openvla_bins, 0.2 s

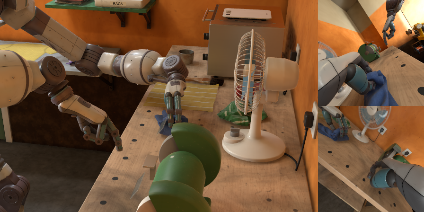R -195 123 1316, -2 94 34, 100 5 -8, 0, tips 45 96 117, 40 136 149, 7 50 80. L 49 60 1596, 1 99 -14, -4 14 99, 13, tips 21 -42 153, 29 -74 154, 6 -76 154. Base. Camera 1614, 1 -91 -42

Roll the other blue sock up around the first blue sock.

128 128 128 128 128 128 0 128 128 128 128 128 128 128 128 128 128 127 133 120 120 124 0 128 128 128 128 128 128 128 128 128 128 128 128
